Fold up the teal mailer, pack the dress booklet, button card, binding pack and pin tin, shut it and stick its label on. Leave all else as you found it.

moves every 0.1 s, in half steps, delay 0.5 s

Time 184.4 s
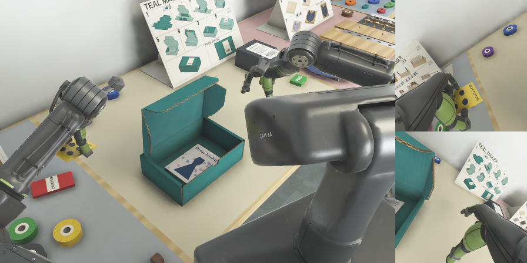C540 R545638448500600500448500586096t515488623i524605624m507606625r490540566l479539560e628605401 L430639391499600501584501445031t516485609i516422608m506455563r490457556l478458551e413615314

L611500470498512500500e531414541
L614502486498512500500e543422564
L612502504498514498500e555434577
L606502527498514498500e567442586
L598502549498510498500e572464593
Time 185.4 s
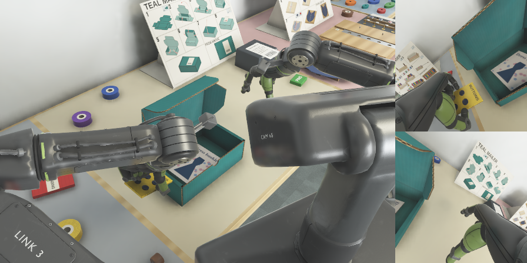C540 R545638448500600500448500586096t515488623i524605624m507606625r490540566l479539560e628605401 L478640374499600500572501431032t516485609i516422608m506455563r490457556l478458551e424585322

L556502593e578510551
L544506594e570518544
L528512589e555536539
L508526567e529556533
L492540543e508558523
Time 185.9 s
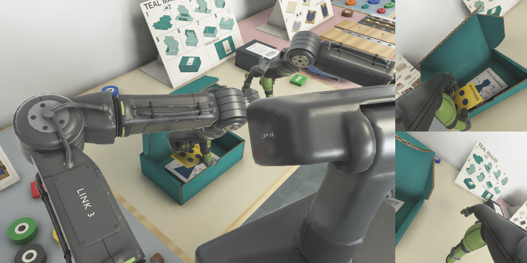C540 R545639448500600500448500586096t515488623i524605624m507606625r490540566l479539560e628605401 L502641398500600499571499430032t516485609i516422608m506455563r490457556l478458551e451584348

L488556521e497552514
L492564505e493558511
L496558500e493558509
L496548500e495554508
L498534498e496540504
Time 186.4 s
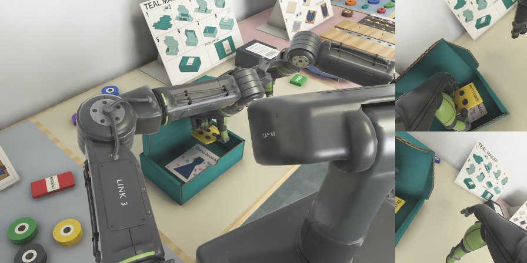C540 R545639448500600500448500586096t515488623i524605624m507606625r490540566l479539560e628605401 L509647419500600499571499430032t515485609i516422608m506455563r490457556l478458551e463594357

L498522496502500500500e498526502
L500516498e502518502
L500512498
L500506498
hold
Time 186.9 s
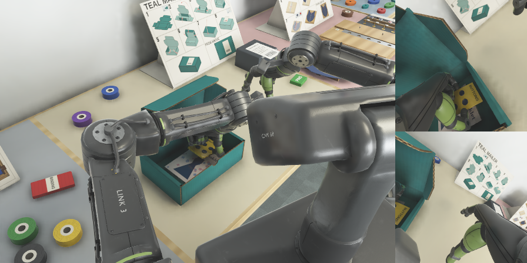C540 R545638448500600500448500586096t515488623i524605624m507606625r490540566l479539560e628605401 L508662420500600500571499430032t515485609i516422608m506455563r490457556l478458551e461608359

hold
hold
hold
L498498498
L496498496
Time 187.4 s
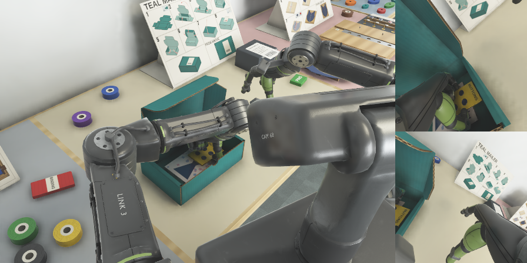C540 R545638448500600500448500586096t515488623i524605624m507606625r490540566l479539560e628605401 L508665420500600500571500430032t515485608i516422608m506455563r490457556l478458551e461611360

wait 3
L498496498t500496499i500504499
L498492498t501500500i500501500
L500490498t499502503i499498503
L500490498t499504506i499496507
L500488498t499507511i499492513m500501503r500501502l500501501
L498488498t500508512i500495512m500501507r500500504l501502505
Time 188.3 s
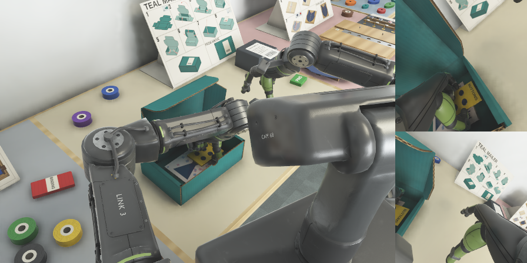C540 R545638448500600500448500586096t515488623i524605624m507606625r490540566l479539560e628605401 L507665420500600500571500430032t515485608i516422608m506455563r490457556l478458551e461610360

L498488498i501497508m500502507r500502506l500501503
L500488498i501497504m500501507r500501503l501502505
L500486498t501500501m500500505r500500502l500501504
L500480498t501501500r500500502
L498462498t500501500m500499502
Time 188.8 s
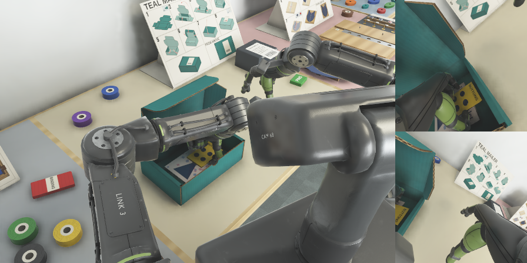C540 R545638448500600500448500586096t515488623i524605624m507606625r490540566l479539560e628605401 L507663420500600500571500430041t514491617i515415618m506456564r490458557l478458552e461609359

L500442496r500500502l501500501
L507428487m500500501r500500502l501500501e507452495
L512426473i499500500e509434491
L511436449e498428482
L501452424r500501501e480434472
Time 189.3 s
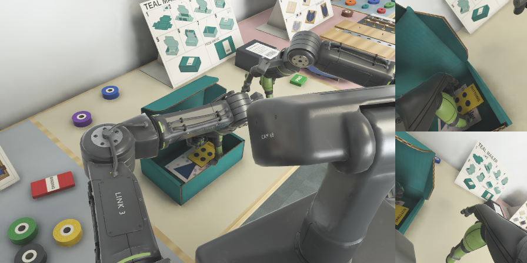C540 R545639448500600500448500586096t515488623i524605624m507606625r490540566l479539560e628605401 L507659420500600500571500430046t515495623i516411624m506457573r490458563l478461558e461607359

L478472408e460436458
L455486400r500501501e442446449
L439492398498500500500e433450438
L428496401e428466431
L422498407e422486429
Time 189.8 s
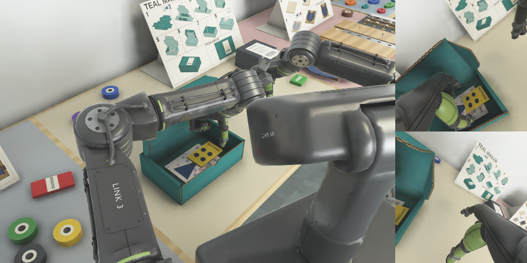C540 R545638448500600500448500586096t515488623i524605624m507606625r490540566l479539560e628605401 L510641412500600501571500430047t515496623i515411624m506456574r490459565l479461559e459590355

L419498413e419498422
L423496423498508500500
L427496435498518500500
L436496454498534500500
L448496473498546500500
